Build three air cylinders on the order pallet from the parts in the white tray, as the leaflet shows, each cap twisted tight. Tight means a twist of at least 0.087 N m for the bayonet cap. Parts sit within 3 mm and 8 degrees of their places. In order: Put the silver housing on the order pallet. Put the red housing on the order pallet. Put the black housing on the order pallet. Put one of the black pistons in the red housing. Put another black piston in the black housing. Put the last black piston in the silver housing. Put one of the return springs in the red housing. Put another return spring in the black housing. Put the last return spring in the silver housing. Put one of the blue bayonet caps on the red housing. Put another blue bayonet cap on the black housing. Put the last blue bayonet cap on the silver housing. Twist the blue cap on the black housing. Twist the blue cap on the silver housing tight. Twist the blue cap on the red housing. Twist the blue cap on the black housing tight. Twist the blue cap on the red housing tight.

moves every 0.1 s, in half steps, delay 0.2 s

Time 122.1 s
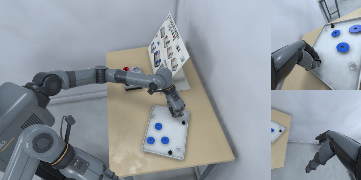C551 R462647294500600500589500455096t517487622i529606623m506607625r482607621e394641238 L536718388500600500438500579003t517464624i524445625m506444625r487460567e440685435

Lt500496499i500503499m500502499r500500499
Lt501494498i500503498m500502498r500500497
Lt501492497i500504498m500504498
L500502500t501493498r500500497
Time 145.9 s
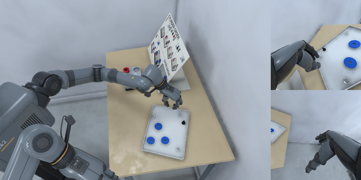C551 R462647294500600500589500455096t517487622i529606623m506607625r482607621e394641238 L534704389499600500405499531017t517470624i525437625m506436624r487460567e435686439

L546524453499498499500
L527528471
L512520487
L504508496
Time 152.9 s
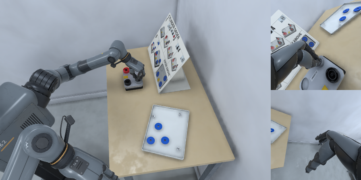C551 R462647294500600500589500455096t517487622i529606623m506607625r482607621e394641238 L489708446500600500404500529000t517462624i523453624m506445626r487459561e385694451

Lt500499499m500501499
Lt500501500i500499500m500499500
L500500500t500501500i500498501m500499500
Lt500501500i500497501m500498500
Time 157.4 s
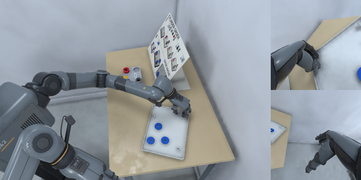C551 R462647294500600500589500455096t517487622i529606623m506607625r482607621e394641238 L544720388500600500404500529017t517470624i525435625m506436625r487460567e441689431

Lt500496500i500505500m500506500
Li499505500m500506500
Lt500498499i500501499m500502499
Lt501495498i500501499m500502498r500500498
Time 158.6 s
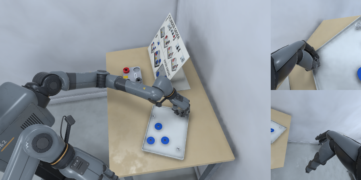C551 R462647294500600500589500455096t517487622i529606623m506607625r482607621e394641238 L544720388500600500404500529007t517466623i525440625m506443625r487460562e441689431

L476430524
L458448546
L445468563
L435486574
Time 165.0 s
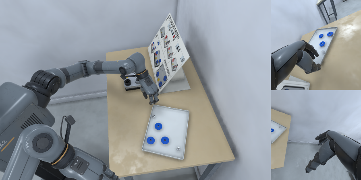C551 R462647294500600500589500455096t517487622i529606623m506607625r482607621e394641238 L506704401499600500438499579028t516475623i526431624m506431625r487460567e416687451

L548498403499524499500
L548498403499524499500
L548498403499524499500
L548500403497524497500
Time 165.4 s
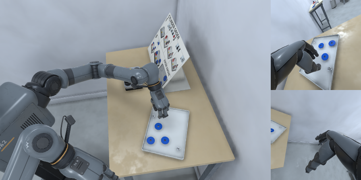C551 R462647294500600500589500455096t517487622i529606623m506607625r482607621e394641238 L517704380499600501454499589028t516475623i526431624m506431625r487460567e434683442

L547502405497524497500
L545504406500524497500
L542512413500522497500
L535522423499518499500
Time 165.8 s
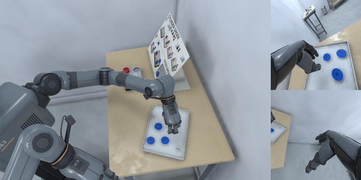C551 R462647294500600500589500455096t517487622i529606623m506607625r482607621e394641238 L527704359499600500471500596028t516475623i526431624m506431625r487460567e450681425

L525532447499512499500
L514536470499508499500
L505524488
hold
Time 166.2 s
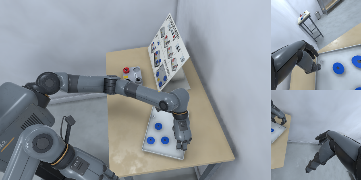C551 R462647294500600500589500455096t517487622i529606623m506607625r482607621e394641238 L536710342499600500485499599028t516475623i526431624m506431625r487460567e459678407

L499500499
hold
L499504499
L497520497
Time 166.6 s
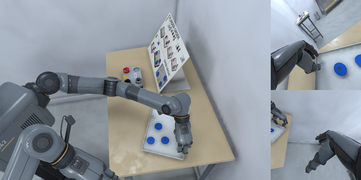C551 R462647294500600500589500455096t517487622i529606623m506607625r482607621e394641238 L536712342500600500486500599028t516475623i526431624m506431625r487460567e459678407

L494534495
L494536497
L497528500
L500514500
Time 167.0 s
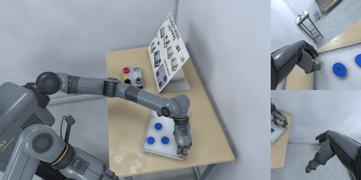C551 R462647294500600500589500455096t517487622i529606623m506607625r482607621e394641238 L535716341500600500486500599028t516475623i526431624m506431625r487460567e458680407

hold
hold
Lt500499501i500502500m500503500
Lt500496501i500504500m500505500
Li500504500m500505500
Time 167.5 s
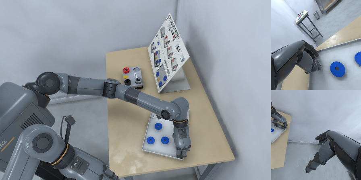C551 R462647294500600500589500455096t517487622i529606623m506607625r482607621e394641238 L535720341500600500486500599027t516475623i525431624m506431625r487460567e457682407

Lt500494500i500504500m500506500
Lt500494500i500504500m500505500
Lt500494500i500504500m500506500
Lt500494500i500505500m500506500
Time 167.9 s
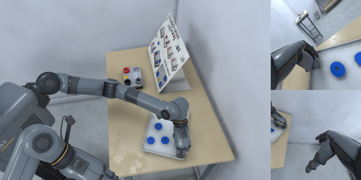C551 R462647294500600500589500455096t517487622i529606623m506607625r482607621e394641238 L535720341500600500486500599016t516470624i525436624m506438625r487460567e457682407

Lt500494500i500505500m500506500
Lt501498499i500501500m500501499
Lt501494498i500501499m500502498r500500499
Lr500500497
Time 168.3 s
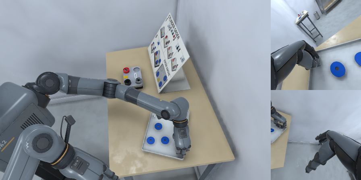C551 R462647294500600500589500455096t517487622i529606623m506607625r482607621e394641238 L535720341500600500486500599008t516466625i525440625m506443626r487460567e457682407

L500502500
L500504500t500496499r500500497
hold
hold
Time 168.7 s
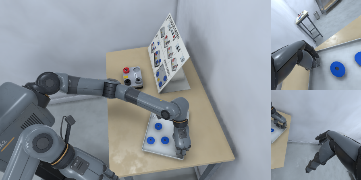C551 R462647294500600500589500455096t517487622i529606623m506607625r482607621e394641238 L535720341500600500486500599007t517464624i525439625m506443624r487460564e457682406

L499476499i500503499m500501500r500499498
L497448503
L492430514
L483430528
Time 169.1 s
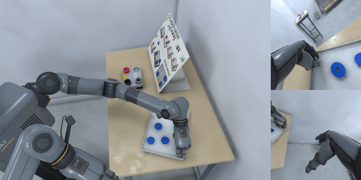C551 R463647294500600500589500455096t517487622i529606623m506607625r482607621e394641238 L535716341500600500486500599007t516464624i525439624m506443624r487459562e457681407

L470448551
L458470573
L451488586
L447498590
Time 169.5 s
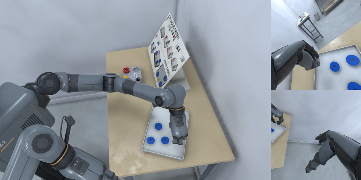C551 R462647294500600500589500455096t517487622i529606623m506607625r482607621e394641238 L530704349501600500486500599007t516464624i525439624m506443624r487459561e456679414

L446502592
L446502592
L447500590
L447500590
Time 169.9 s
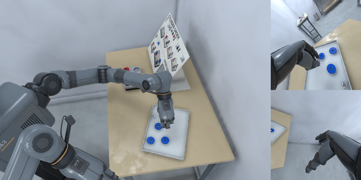C551 R462647294500600500590500455096t517487622i529606623m506607625r482607621e394641238 L519703369501600500485500599007t516464624i525439624m506443624r487459561e445681432

L446502592
L446502592
L447502593
L449502591
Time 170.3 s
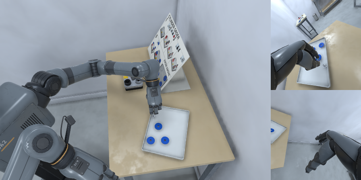C551 R462647294500600500590500455096t517487622i529606623m506607625r482607621e394641238 L507703388501600500485500599007t516464624i525439624m506443624r487459561e431682445

L447502590
L446502592
L446502592
L447502593
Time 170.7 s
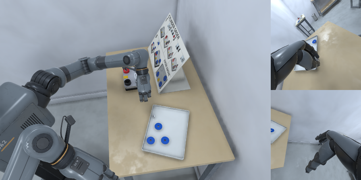C551 R462647294500600500589500455096t517487622i529606623m506607625r482607621e394641238 L495703408501600500485500599007t516464624i525439624m506443625r487459561e416683453

L447502593e441500514
L447504593e439478522
L450504587e443472524
L455504578e447466522
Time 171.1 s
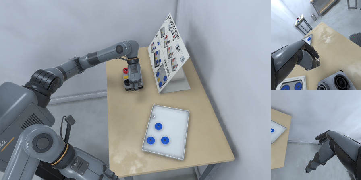C551 R462647294500600500589500455096t517487622i529606623m506607625r482607621e394641238 L482703430501600500485500599007t516464624i525439624m506443625r487459561e398683458

L466506561e461472516
L475506542
L487506523
hold
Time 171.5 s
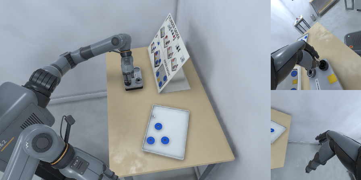C551 R462647295500600500589500455096t517487622i529606623m506607625r482607621e394641238 L474704443500600500485500599007t516464624i525439624m506443625r487459561e390678461

L500500500
hold
hold
L501506501
L504514501
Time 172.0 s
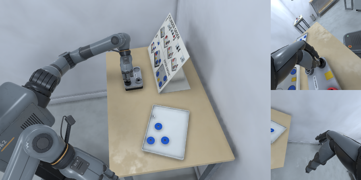C551 R462647294500600500589500455096t517487622i529606623m506607625r482607621e394641238 L473704445500600500485500599007t516464624i525439624m506443625r487459561e389678461

L503514500
L501512499
L500510500
L500510500
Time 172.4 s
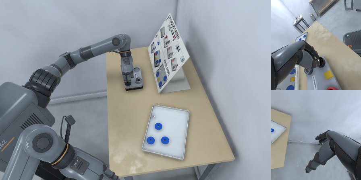C551 R462647294500600500589500455096t517487622i529606623m506607625r482607621e394641238 L473707445500600500486500599007t516464624i525439624m506443625r487459561e389679461

L500506500
hold
hold
hold
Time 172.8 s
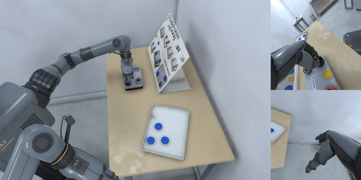C551 R462647294500600500589500455096t517487622i529606623m506607625r482607621e394641238 L474708445500600500485500599007t516464624i525439624m506443625r487459561e389680460

hold
Lt500498500i500501500m500501500
Lt500499500i500501500m500501500
Lt500501500i500499500m500499500
Lt500502500i500498500m500498500
Lt500503500i500497500m500497500
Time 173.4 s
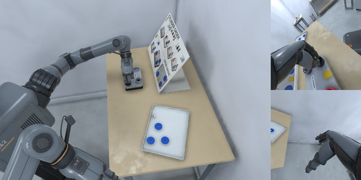C551 R462647294500600500589500455096t517487622i529606623m506607625r482607621e394641238 L474708445500600500485500599007t516465624i525438625m506443625r487459561e389680460

Lt500504500i500497500m500497500
Lt500508500i501494500m500494500r500500502
Lt501508500i501494500r500501504
Lt501507500i500497500m500496500r500501504
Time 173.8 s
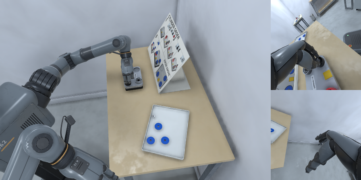C551 R462647294500600500589500455096t517487622i529606623m506607625r482607621e394641238 L474708445500600500485500599012t516467624i525435625m506440625r487459561e389680460

Lt500501500i500502500r500500503
L500494500t500498500i500504500r500500502
L500484500
L500478500
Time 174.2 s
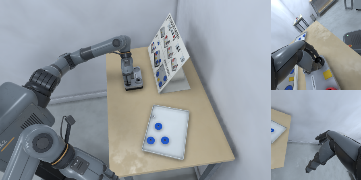C551 R462647294500600500589500455096t517487622i529606623m506607625r482607621e394641238 L474708445500600500485500599024t517474624i525431625m506435625r487460565e389680460

L500480500
L500486500
hold
hold
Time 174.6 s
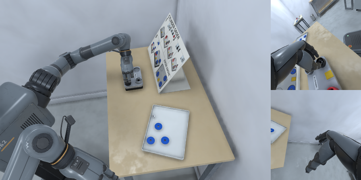C551 R462647294500600500589500455096t517487622i529606623m506607625r482607621e394641238 L474705445500600500485500599020t517472624i525435625m506435625r487460566e390679461

hold
Lt500501500i500498501m500501499
Lt499510502i501489503m500508494
Lt499524502i502475502m500518478
Lt500532499i503470499m500519463
Lt501531496i503473496m500511465
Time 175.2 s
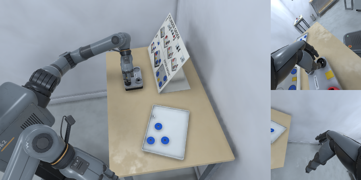C551 R462647294500600500589500455096t517487622i529606623m506607625r482607621e394641238 L474704445500600500485500599023t517474624i526431626m506438623r487460566e390678461

Lm500502477
L499500499m500500488
Lm500500494
hold
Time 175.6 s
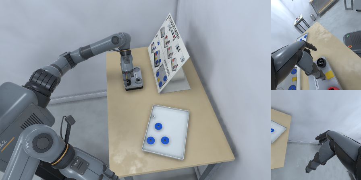C551 R462647294500600500589500455096t517487622i529606623m506607625r482607621e394641238 L474704445500600500485500599067t517510623i529397624m506456581r487460566e390678461

hold
hold
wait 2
L513500480500502500500t500491502i500506502
L528502458500504500500t500486502i499513502
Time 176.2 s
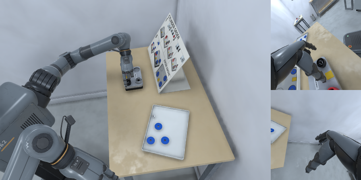C551 R462647294500600500589500455096t517487622i529606623m506607625r482607621e394641238 L473704445500600500485500599071t517513622i529395624m506456576r487460566e390679461

L540504436500506500500t500484498i499515499
L549506423500506500500t500488494i499511497e550490499
L552506417500508500500t500489487i499509490
L552504417499508499500t500488487i499511486
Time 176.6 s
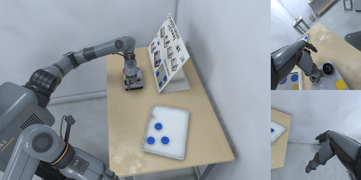C551 R462647294500600500589500455096t517487622i529606623m506607625r482607621e394641238 L480705435500600500489500599047t517497622i527410624m506456576r487460566e395678461

L553504416499506499500t500489491i499511488
L553504416499506499500t500489496i499510494
L552504417500506497500t500494499i500504499
L552506417500506497500t500498499i500503499m500500498r500500499
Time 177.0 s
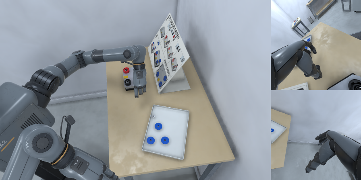C551 R462647294500600500589500455096t517487622i529606623m506607625r482607621e394641238 L492706416499600500494500600026t517482609i527424610m506456575r487460566e409676459

L552508417499506499500i500503499m500500499r500500501
L552512420499506499500t500499500i500504500r500500501
L548522427499506499500t500497500
L538530437499506499500t500499500i500502500r500500499
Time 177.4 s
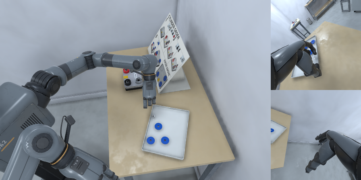C551 R462647294500600500589500455096t517487622i529606623m506607625r482607621e394641238 L504708398499600500499500600019t517478608i526429609m506456574r487460567e424674454

L525534458t500498499i500502499m500500498r500500497
L513532480t500501500i500501500m500500501r500500499
L504520493t500499499i500502499m500500499
Lt500499500i500499500m500500501r500500502
